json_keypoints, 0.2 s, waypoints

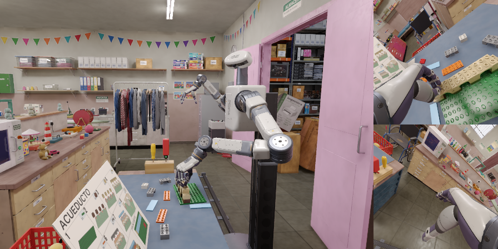R 339 -477 451, 0 0 -100, 100 0 0, 96, tips 15 -12 123, 21 106 124, 4 106 125, -13 107 122, -28 104 102. L 429 360 95, 1 0 -100, -99 -15 -1, 0, tips 16 -42 122, 23 -57 125, 6 -56 123, -10 -40 65, -21 -39 59. Base. Camera 491 1399 522, -7 -99 -13, -100 7 0
{"right": {"points": [339.2, -477.3, 571.2, 281.3, -477.3, 451.2, 397.3, -477.3, 451.3], "thumb": [14.9, -12.0, 123.1], "index": [21.1, 105.6, 124.2], "middle": [3.9, 106.3, 125.3], "ring": [-12.6, 106.7, 121.6], "little": [-28.2, 104.4, 102.2]}, "left": {"points": [428.1, 359.2, 214.7, 419.3, 358.1, 94.6, 439.1, 361.1, 94.8], "thumb": [15.9, -41.5, 122.0], "index": [23.1, -57.4, 124.5], "middle": [6.1, -55.5, 123.2], "ring": [-9.7, -40.2, 64.9], "little": [-21.4, -39.0, 58.7]}, "base": [0.0, 0.0, 0.000]}

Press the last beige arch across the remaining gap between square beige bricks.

{"right": {"points": [339.3, -476.9, 571.2, 281.4, -476.9, 451.2, 397.4, -476.9, 451.3]}, "left": {"points": [426.9, 359.2, 203.7, 411.7, 357.1, 83.7, 441.8, 361.7, 83.7], "thumb": [14.9, -33.5, 124.0], "index": [24.1, -59.8, 125.7], "middle": [5.9, -59.4, 125.1], "ring": [-9.7, -40.5, 65.6], "little": [-21.1, -39.0, 59.5]}}
